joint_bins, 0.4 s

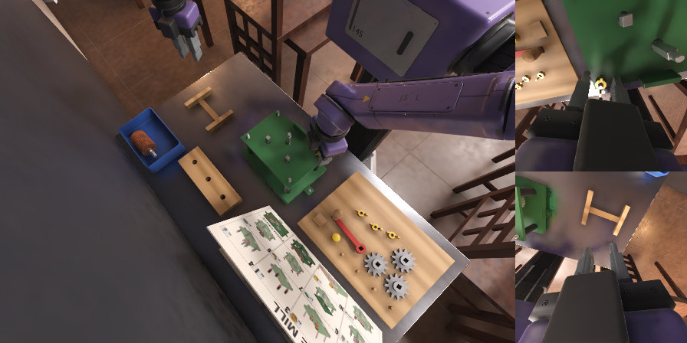R joints 120 58 74 101 -33 -118 48, 495 -278 261, 0 1 -100, 54 -84 -1, 28. L joints 140 27 43 127 -43 -62 66, 371 106 135, 0 0 -100, -37 -93 0, 36. Torso joints 776. Base. Camera 633 249 736, -16 -32 -93, -80 59 -6

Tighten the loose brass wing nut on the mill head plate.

128 128 128 128 128 128 128 77 128 128 128 128 128 128 128 0 128 128 128 128
